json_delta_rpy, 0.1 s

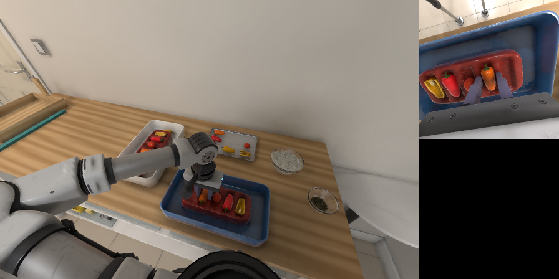R 526 118 34, 0 0 -100, 3 100 0, 31. Base. Head 16 43. Camera 250 22 560, 70 20 -68, 27 -96 0

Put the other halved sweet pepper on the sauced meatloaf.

{}
